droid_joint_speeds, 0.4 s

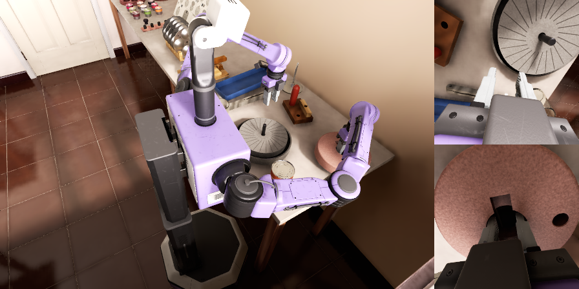R joints 82 19 105 64 -61 -121 4, 612 -105 57, 0 0 -100, 99 -15 0, 33. L joints 140 51 57 121 -29 -100 12, 406 182 173, 0 -1 -100, -98 -21 0, 37. Torso joints 738. Base. Camera -124 -563 886, 23 62 -75, 93 -36 0

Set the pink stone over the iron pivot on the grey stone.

[0.00, -0.01, 0.00, -0.01, 0.00, 0.00, -0.01, 0.65, -0.12, 0.13, -0.03, -0.60, 0.00, -0.34, -0.68, 0.61, 0.001, 0.000, 0.000, 0.000]
